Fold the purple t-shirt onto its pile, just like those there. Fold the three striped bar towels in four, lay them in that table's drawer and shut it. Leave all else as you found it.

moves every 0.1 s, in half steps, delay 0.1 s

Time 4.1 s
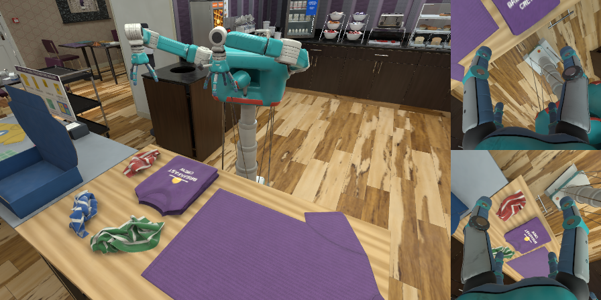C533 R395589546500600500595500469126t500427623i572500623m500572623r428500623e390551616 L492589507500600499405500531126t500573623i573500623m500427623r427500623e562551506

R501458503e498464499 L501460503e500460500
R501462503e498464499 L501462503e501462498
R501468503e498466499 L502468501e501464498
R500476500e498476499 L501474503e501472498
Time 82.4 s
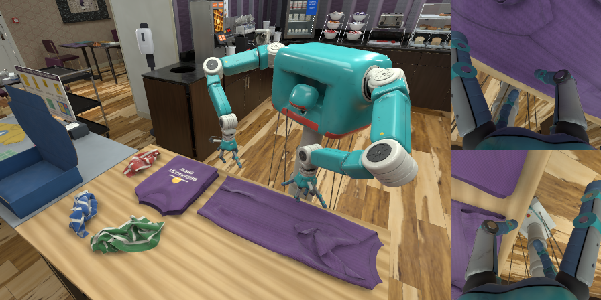C533 R502680501500600500584500554039t500474623i597500608m500527623r405500610e490581559 L572680427500600500426500433040t500527623i596500608m500473623r407500611e591593367

R500498500 B486482388
B486480389
B486478390
B486476393
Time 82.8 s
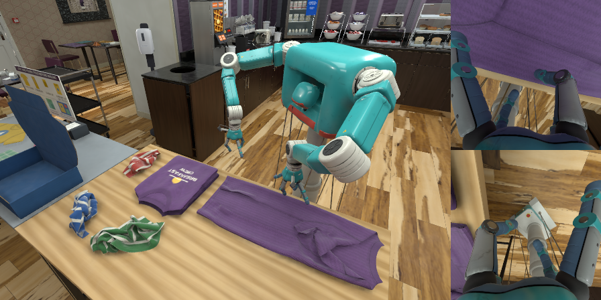C533 R512680525500600500595500532039t500474623i597500608m500527623r405500610e514581584 L562680437500600500412500453040t500527623i596500608m500473623r407500611e565593374

R500498500 B486474396
B486472398
B487470403
B488468409
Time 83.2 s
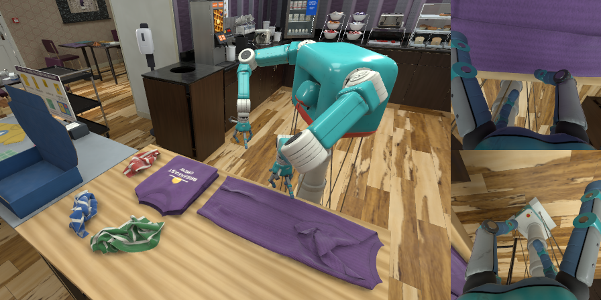C533 R525680544500600500599500510039t500474623i597500608m500527623r405500610e539581601 L554680447500600500404500473040t500527623i596500608m500473623r407500611e544593385

L500498500 B488466415
B489464424
B490462430
B492461441
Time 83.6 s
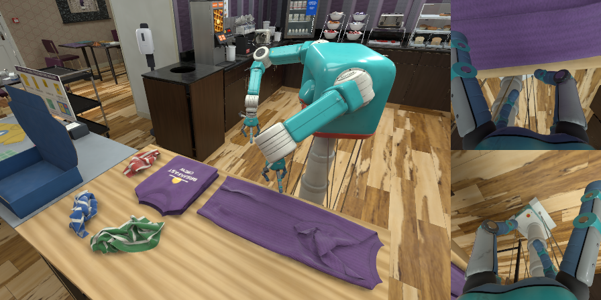C533 R537680558500600500600500492039t500474623i597500608m500527623r405500610e560581611 L549680457500600500400500491040t500527623i596500608m500473623r407500611e528593397

L500498500 B493459455
B494457469
L502498498500498500500 B495456482
R502496498 B495455491
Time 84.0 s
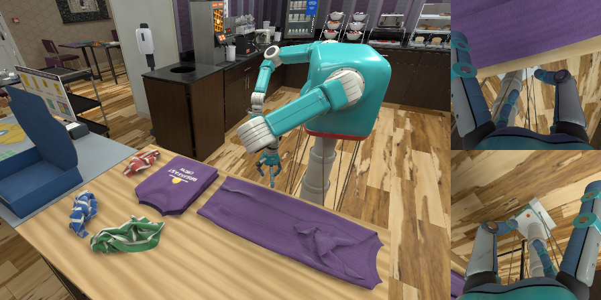C533 R544680565500600500598500482039t500474623i597500608m500527623r405500610e572581615 L545680463500600500400500501040t500527623i596500608m500473623r407500611e519593405

B490454500
R500496498 B479454501
B467457484
B457459477
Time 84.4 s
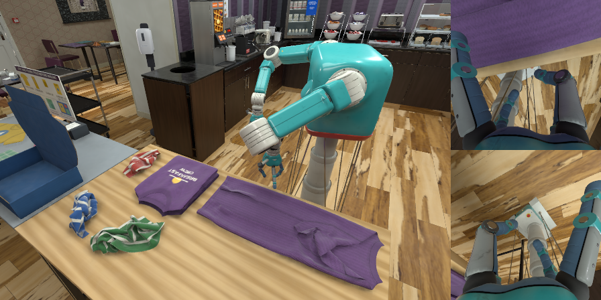C533 R546680561501600500599499485039t500474623i597500608m500527623r405500610e574581611 L551681460500600500400500498040t500527623i596500608m500473623r407500611e530593400

B449460476
R502498500 B441461476
L502498498 B436462476
B431463476
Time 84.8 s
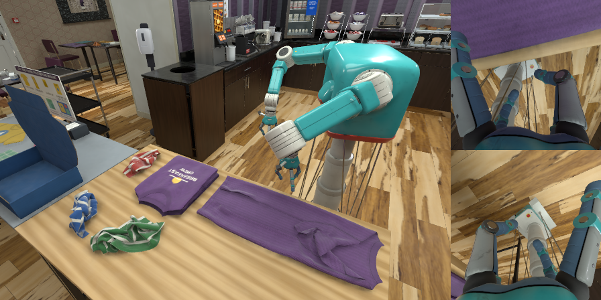C533 R567680556500600500599500485039t500474623i597500608m500527623r405500610e596581606 L572680454500600500400500497040t500527623i596500608m500473623r407500611e552593394

B429464476
B429465476
B430467476
B434468476
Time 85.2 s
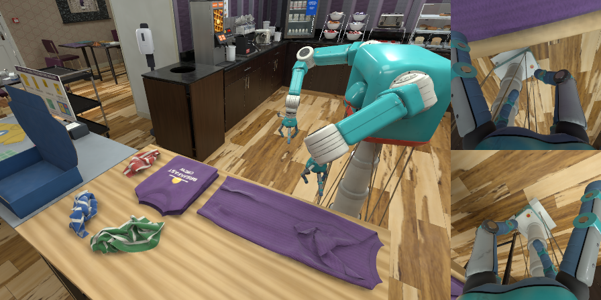C533 R595680549500600500599500485039t500474623i597500608m500527623r405500610e623581598 L600680447500600500400500497040t500527623i596500608m500473623r407500611e579593387

B441468476
B448469476
B457470476
B467470476
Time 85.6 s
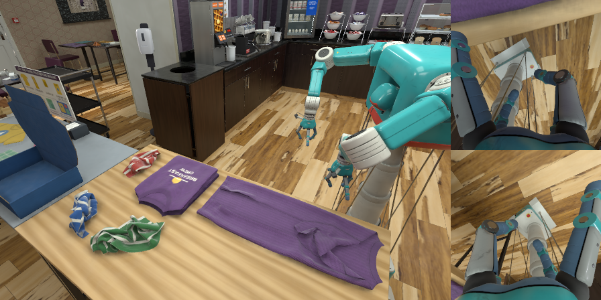C533 R616680543500600500599500485039t500474623i597500608m500527623r405500610e643581593 L621680441500600500400500497040t500527623i596500608m500473623r407500611e599593381

B478470476
B489470477
B494470483
B496470507
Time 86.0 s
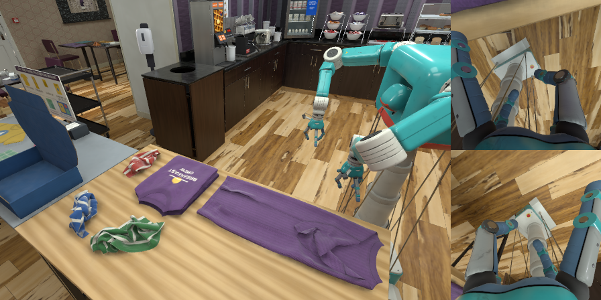C533 R624680544500600500598500481039t500474623i597500608m500527623r405500610e651581594 L625680442500600500400500501040t500527623i596500608m500473623r407500611e599593384

R501496496 B495470527
R505494493 L505498493 B495470539
R501496496 L505498495 B495472541
B495474547
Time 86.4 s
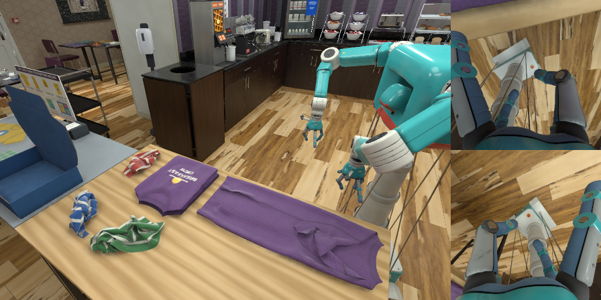C533 R620680538500600500599500489039t500474623i597500608m500527623r405500610e640581590 L629680437500600500400500493040t500527623i596500608m500473623r407500611e609593376

L498498500 B495474561
B495476565
B496480563
R500498500 B496482569
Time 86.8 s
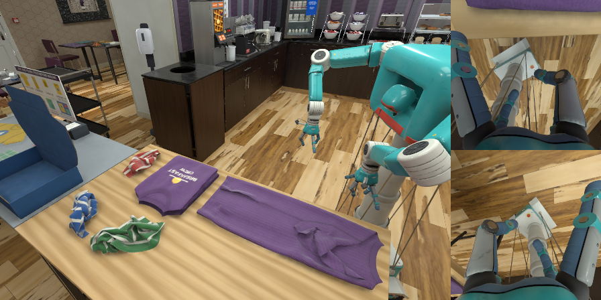C533 R610680524500600500600500508039t500474623i597500608m500527623r405500610e621582578 L639680426500600500403500475040t500527623i596500608m500473623r407500611e631593362

R498500500500498500500 B496484580
R501498496 L503498496 B497486582
B498489576
R499498502 B498492579
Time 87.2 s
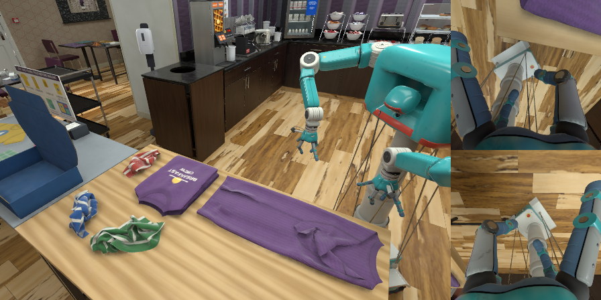C533 R603680505500600500595500531039t500474623i597500608m500527623r405500610e601582559 L652680416500600500411500454040t500527623i596500608m500473623r407500611e661593352

B498494581
B499496577
B500499569
B501502566
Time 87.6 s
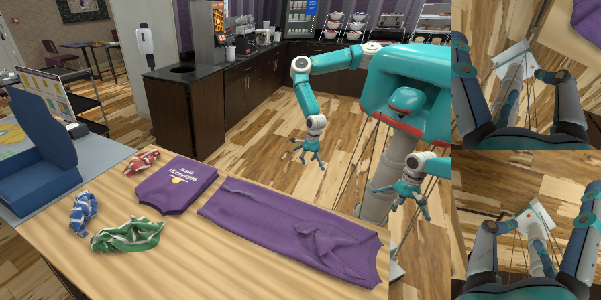C533 R600680485500600500586500552039t500474623i597500608m500527623r405500610e585582537 L668680409500600500424500435040t500527623i596500608m500473623r407500611e690593348

B501503563
R501498498 B501505556
L500498500 B502507546
B502509537
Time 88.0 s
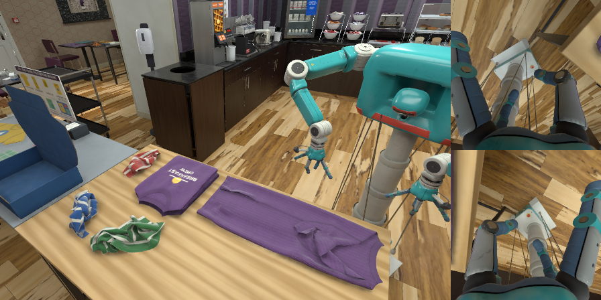C533 R600680468500600500575500566039t500474623i597500608m500527623r405500610e576582518 L680680406500600500437500423040t500527623i596500608m500473623r407500611e712593349

B501510527
B501511518
R501496504 B500512509
R501496504500502500500 L500498503 B505513500
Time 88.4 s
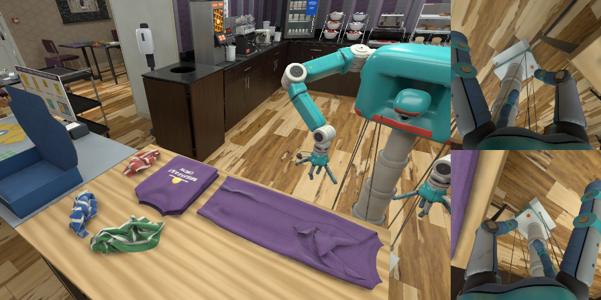C533 R599680460500600500570500572039t500474623i597500608m500527623r405500610e573582510 L685680404500600500443500418040t500527623i596500608m500473623r407500611e719593351

B518513497
B533513486
B541511479
B540510478
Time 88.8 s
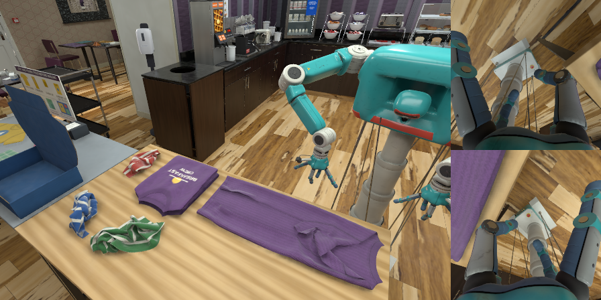C533 R592680450500600500568500573039t500474623i597500608m500527623r405500610e562582497 L679680397500600500446500416040t500527623i596500608m500473623r407500611e713593342

L503496503 B531510478
B517510477
hold
hold
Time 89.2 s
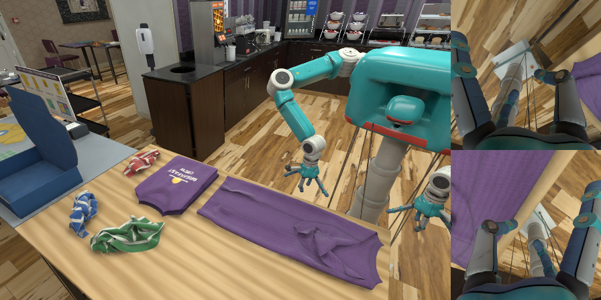C533 R582680443500600500569500572039t500474623i597500608m500527623r405500610e556581494 L668680388500600500444500417040t500527623i596500608m500473623r407500611e702593335

hold
hold
hold
hold
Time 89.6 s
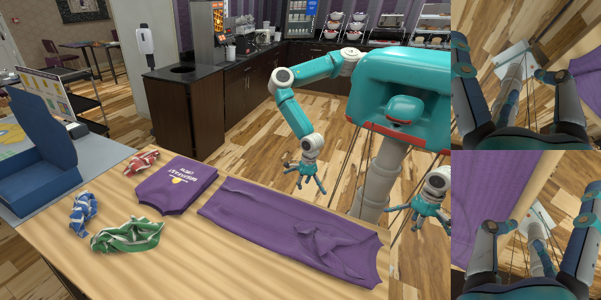C533 R582680445500600500571500571039t500474623i597500608m500527623r405500610e556582495 L667680389500600500443500418040t500527623i596500608m500473623r407500611e701593335

hold
hold
hold
B500500500
